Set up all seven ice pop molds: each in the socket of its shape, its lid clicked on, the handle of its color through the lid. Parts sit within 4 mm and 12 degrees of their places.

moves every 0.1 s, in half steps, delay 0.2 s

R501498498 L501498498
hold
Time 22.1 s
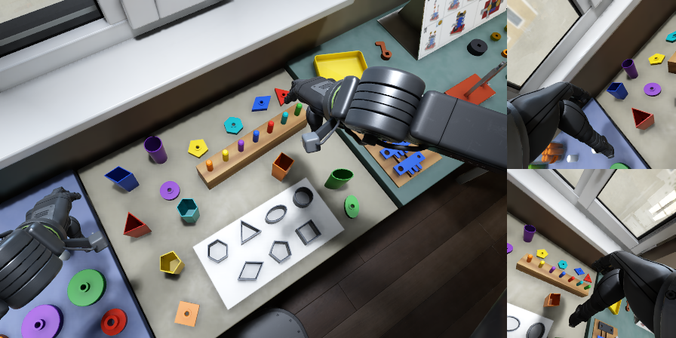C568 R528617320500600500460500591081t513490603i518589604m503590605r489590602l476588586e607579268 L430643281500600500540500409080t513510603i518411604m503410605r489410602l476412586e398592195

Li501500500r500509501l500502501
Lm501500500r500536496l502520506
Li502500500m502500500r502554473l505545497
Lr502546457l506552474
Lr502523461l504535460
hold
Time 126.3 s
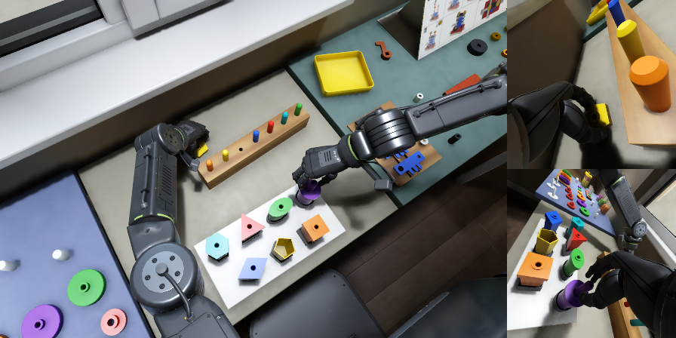C568 R540660307500600493400500495027t512519605i520559605m505559605r492534555l482533549e634598327 L472691342500600500455500411042t513488605i520433605m505434605r491464547l482465543e476624254

R501496498 L500460496t503466489
R501484498 L503426495t502468491
R500464500502502501500 L504394491500504500500t502472492i498516497m501514496
R499432511502506501500 L515374478500512500500t501475494i498514498m501512497e454418471
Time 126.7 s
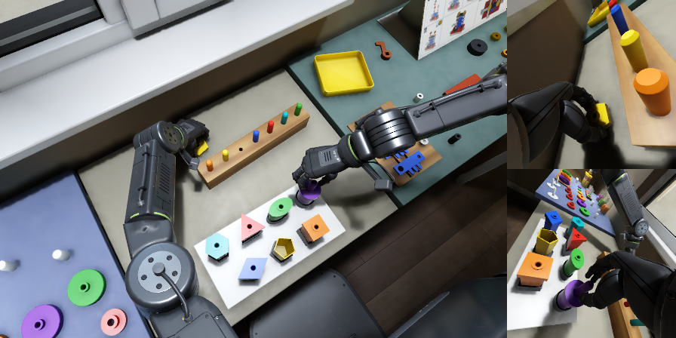C568 R540660307500600493400500495026t512519605i520558605m505559605r492534555l482533550e634598327 L472687342500600500455500411040t513486604i521433605m504435605r491464547l482465543e475622253

R500412527502512501500 L527370462500520500500t501479495i498511498m501510497
R499430557501524498500 L542392442500532500500t500483497i497509499m501508498
R498466586502536496500e504480495 L553420428500542500500t500485498i498508499m501507499
R496506607504546497500 L559450420498548499500t500486498i498508499
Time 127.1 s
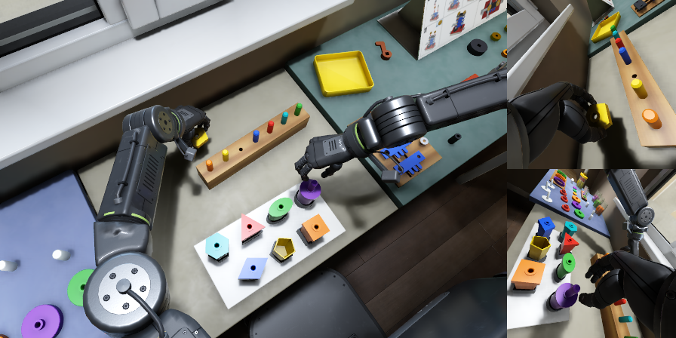C568 R540650310499600494400499499026t512520605i520558605m505559605r492534555l482533550e636595326 L475668339500600500449500414040t513487604i521433605m505434605r491464547l482465543e467610249

R496528618504550497500 L563468417498552499500t501482497i498510499m501508499
R497538621505550498500 L564478415498552499500t502477495i498512498m501511497e474492463
R498542622505550498500 L564480415498552499500t502473493i498514497m500513496e477492464
R499544620506550496500 L565482414498552499500t502472493e481494471
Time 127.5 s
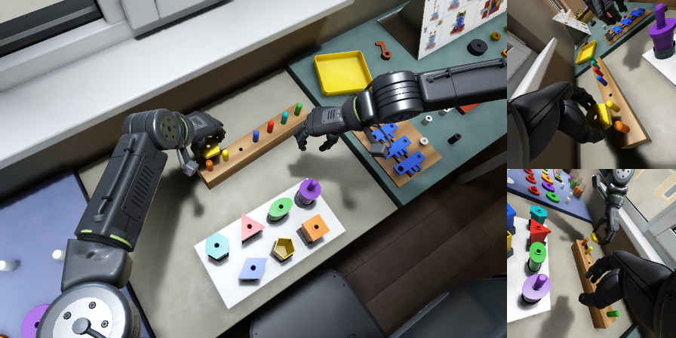C568 R540650327500600495403501523026t512520605i520558605m505559605r492534555l482533550e637593325 L484660327499600500429500429041t512488605i520433605m505434606r491464547l482465543e460603240

R497544619505550498500 L566484414499552497500e485494472
R498544617507550499500 L565484416499552497500i498514498
R497540612507546499500 L564484415499552497500
R498532590507538499500 L564482415498552499500t502474494i498513498m501512497
